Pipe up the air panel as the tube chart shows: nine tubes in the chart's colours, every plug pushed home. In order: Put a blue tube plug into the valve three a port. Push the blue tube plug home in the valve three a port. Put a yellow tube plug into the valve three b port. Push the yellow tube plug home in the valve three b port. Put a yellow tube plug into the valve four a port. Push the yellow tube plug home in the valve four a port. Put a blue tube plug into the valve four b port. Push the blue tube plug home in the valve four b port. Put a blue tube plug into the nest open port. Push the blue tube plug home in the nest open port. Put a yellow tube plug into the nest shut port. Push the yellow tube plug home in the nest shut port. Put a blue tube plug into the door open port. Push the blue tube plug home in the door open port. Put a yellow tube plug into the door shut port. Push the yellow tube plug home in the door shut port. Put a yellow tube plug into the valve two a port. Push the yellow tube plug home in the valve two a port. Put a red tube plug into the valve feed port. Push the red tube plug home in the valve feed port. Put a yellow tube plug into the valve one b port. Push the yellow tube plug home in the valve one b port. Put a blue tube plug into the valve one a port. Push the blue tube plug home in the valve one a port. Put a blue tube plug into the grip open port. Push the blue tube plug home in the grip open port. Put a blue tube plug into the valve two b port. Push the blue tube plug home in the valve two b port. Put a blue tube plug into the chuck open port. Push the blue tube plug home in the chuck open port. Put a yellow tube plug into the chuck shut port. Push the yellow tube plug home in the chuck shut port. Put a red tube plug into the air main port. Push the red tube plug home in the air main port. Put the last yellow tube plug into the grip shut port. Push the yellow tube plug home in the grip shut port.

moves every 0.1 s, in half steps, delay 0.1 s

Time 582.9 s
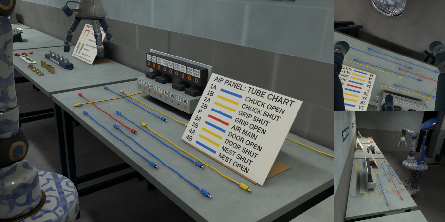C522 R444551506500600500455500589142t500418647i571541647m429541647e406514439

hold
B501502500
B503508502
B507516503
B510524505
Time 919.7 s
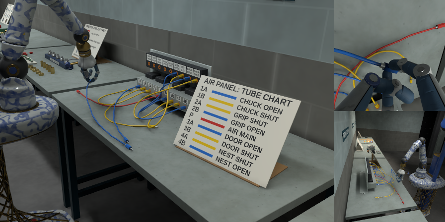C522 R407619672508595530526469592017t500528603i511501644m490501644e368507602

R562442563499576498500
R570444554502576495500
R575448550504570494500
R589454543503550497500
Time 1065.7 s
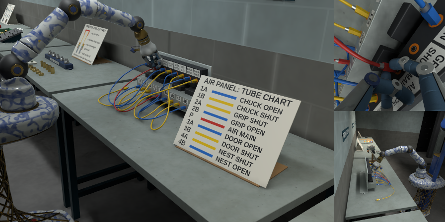C522 R488606683536589526573455552026t500528602i518502641m484502640e398533625

Ri501505503m498506504
Rt500500499i497504504m503504504
Rt500499498i494502503m505502503
Ri496501503m503501503
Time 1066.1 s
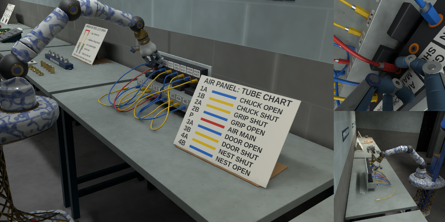C522 R488606683536589526573455552033t500529602i521508644m480508644e398533625

Rm502501502
hold
Rt500501501
Rt500501502
R497500499
R487502494503500497500
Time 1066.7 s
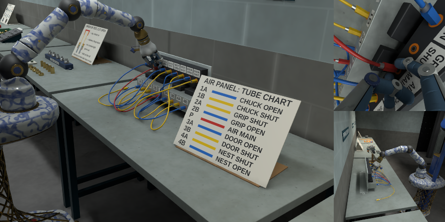C522 R488606683536589526573455552029t500528602i517509647m483510647e398533625

R476504487506500492500
R473506484506500492500
R478504486504500492500
R489504493502500495500
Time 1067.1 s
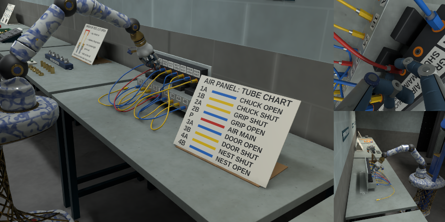C522 R484607681540587529571450551029t500529603i517509647m484510647e394527622

R495500498
hold
hold
hold
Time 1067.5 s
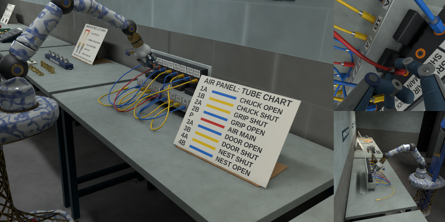C522 R483608680542586530569448550029t500529603i517509647m484510647e392525621

hold
Ri485492495m515491495
Ri484492493m516491493
Ri484492493m516491492
Ri483492490m518492488
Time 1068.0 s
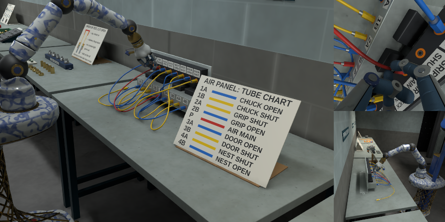C522 R483608680542586530569448550017t500529603i510504645m491503645e392526621

Ri482493489m519494487
Rm519495488
Ri484495490
Rt500500499m518496489
Rt500499498
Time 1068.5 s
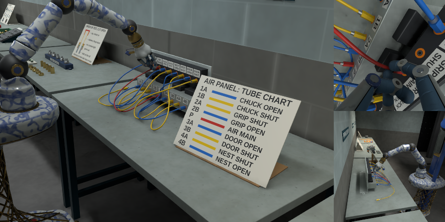C522 R483608680542586530569448550015t500528602i509503644m491502644e392526621

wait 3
R505500502
R511500507
R518498511
R521498512
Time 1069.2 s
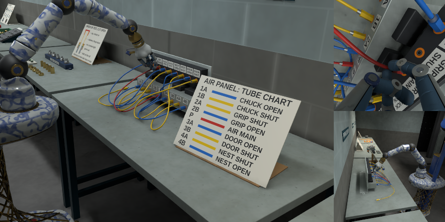C522 R484608681542586530570449550015t500528601i510500643m492499643e393527622

R524498513
R522498514i484504494m516505493
R522500516i485507495
R524500515i483507495m517508494
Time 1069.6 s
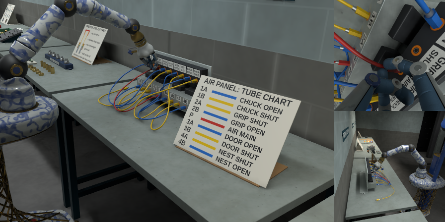C522 R486607682541586530570449550020t500528601i510491640m492490639e395529623

R522502514
hold
Rt500501501
hold
hold
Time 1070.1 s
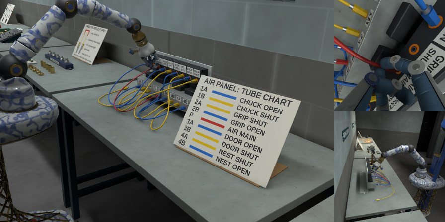C522 R487607683541586529570449550025t500528602i510487638m492486637e396530624

R517502513
R520500514
hold
hold
hold
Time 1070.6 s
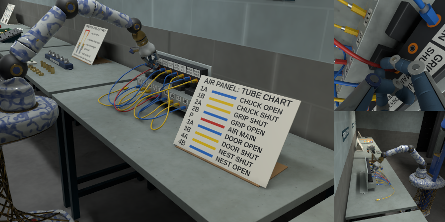C522 R488606683541586529570449550025t500529602i510486638m492486637e396531624

hold
R500506500
R489508491
R484508491
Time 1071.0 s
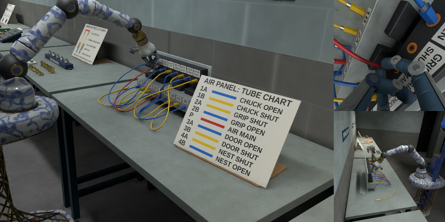C522 R487606683542586530570449550020t500529602i510491640m492491640e395529623

R487508492
hold
hold
hold
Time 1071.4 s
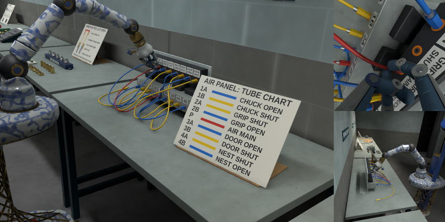C522 R485607681542586530569448550015t500529602i509500643m492499643e394527622

Rt500499499
Ri503503500m498503500
Ri509505499m491505499
Ri509505499
R500502500t500500501i509504498m491504498
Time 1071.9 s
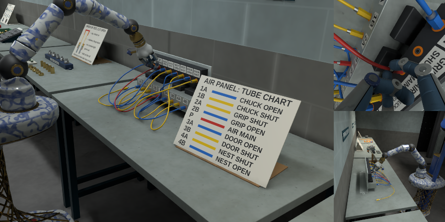C522 R485607681542586530570448550020t500528601i513503642m488502642e394527622

Ri506505502m492506502
Rt500501502i501504504m498505504
R500498500i498503504m502503504
Ri497502503m503502503
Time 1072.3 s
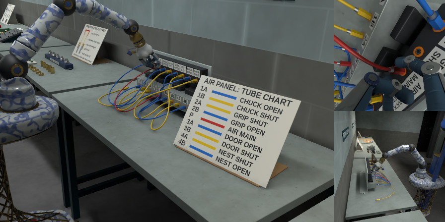C522 R485608681542586530570448550032t500528602i520508645m480508644e394527622

Ri497501501
hold
hold
R495484498m501500500
R487464500
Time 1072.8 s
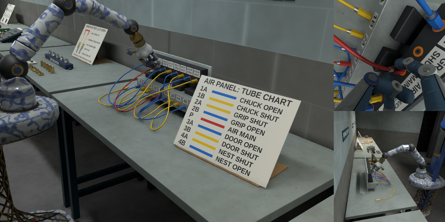C522 R485607681542586530569448550029t500529603i517510646m483510646e394527622

R467446520
R444442547501498502500
R431454575500496500500
R427472589500494500500
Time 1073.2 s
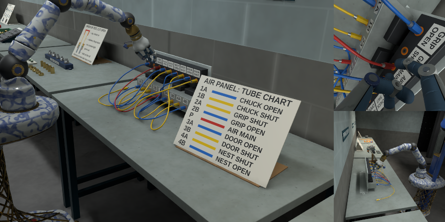C522 R477597687542586531569448550029t500529603i517510646m483510646e386522623

R424494598500494500500
R423508601500494500500
R423526596500494500500
R425540589500492500500
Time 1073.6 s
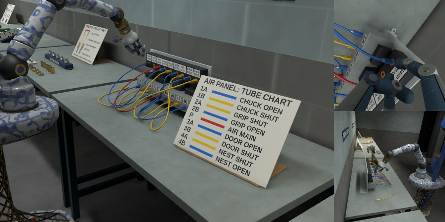C522 R463595705541586532567448553029t500529603i517510646m483510646e380523630

R428558584500492500500
R432568579500492500500
R439582570500490500500
R450594562502490499500
